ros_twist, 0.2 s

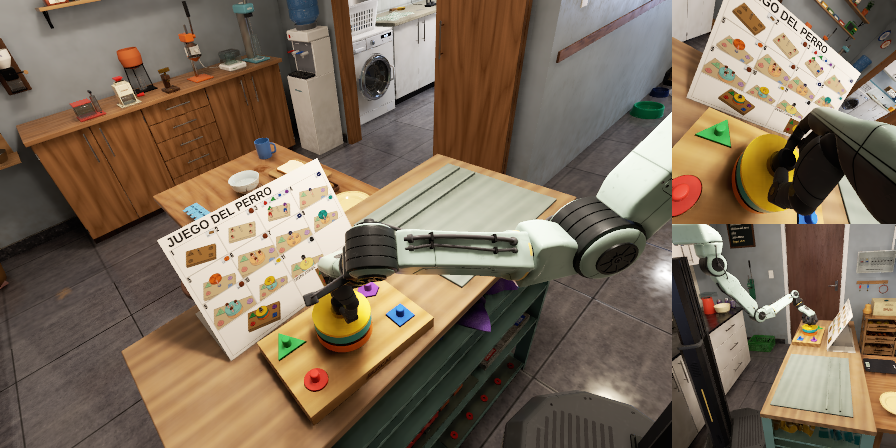R 665 239 1011, 1 0 -100, 75 -67 1, 15, tips 23 32 129, 23 79 130, 8 54 76, -13 51 68. Base. Camera 388 665 1590, 42 -69 -59, -89 -43 -13

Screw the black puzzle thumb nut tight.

twist: {linear: {x: -0.006, y: 0.004, z: 0.000}, angular: {x: 0.03, y: 0.01, z: -1.35}}
gripper: {position: 0.000}
thumb: {thumb_x: 0.000, thumb_y: -0.010, thumb_z: 0.003}
index: {index_x: -0.003, index_y: 0.013, index_z: 0.005}
middle: {middle_x: 0.000, middle_y: 0.000, middle_z: 0.000}
ring: {ring_x: 0.000, ring_y: 0.000, ring_z: 0.000}
cmd_vel: {linear: {x: 0.000, y: 0.000}, angular: {z: 0.00}}
